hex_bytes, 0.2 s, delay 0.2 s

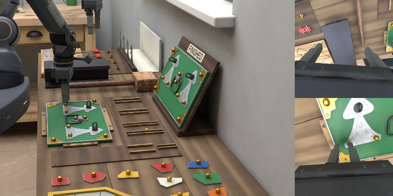R -284 557 1618, 0 100 -1, 3 -1 -100, 23. L -208 362 1903, 0 100 0, -13 0 -99, 110. Base. Camera 590, 0 32 95, 100 -1 0

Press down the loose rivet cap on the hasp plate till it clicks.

80180083F800800800CAA7FB8037FD800800800000800800800
